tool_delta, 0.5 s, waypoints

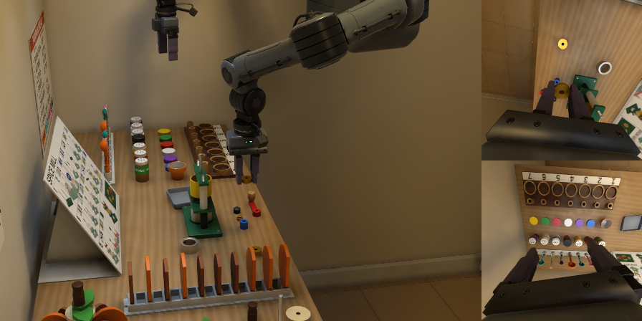R -234 525 2088, 0 100 0, 41 0 -91, 94. L 21 690 1481, 0 100 0, -98 0 -20, 29. Base. Camera 868, 0 40 92, 100 -1 0

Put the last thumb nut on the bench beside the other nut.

R500500499500500500500 L519488615500500501472 B500500500
